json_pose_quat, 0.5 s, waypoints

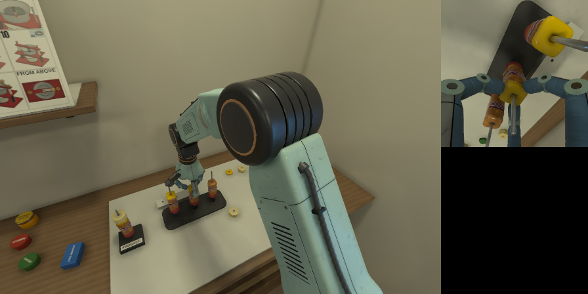R 508 67 139, 1 0 -100, 100 -3 1, 30, tips 0 -23 132, 20 10 132, -21 12 132. Base. Camera 47 172 695, 71 -35 -61, -44 -90 0
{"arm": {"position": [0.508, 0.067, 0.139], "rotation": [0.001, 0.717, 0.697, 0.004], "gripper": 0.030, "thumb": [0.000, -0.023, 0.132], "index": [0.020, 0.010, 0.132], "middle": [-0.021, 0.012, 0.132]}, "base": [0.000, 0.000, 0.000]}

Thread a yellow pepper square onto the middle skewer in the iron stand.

{"arm": {"position": [0.508, 0.067, 0.194], "gripper": 0.049, "thumb": [0.000, -0.032, 0.133], "index": [0.028, 0.016, 0.132], "middle": [-0.028, 0.016, 0.132]}}
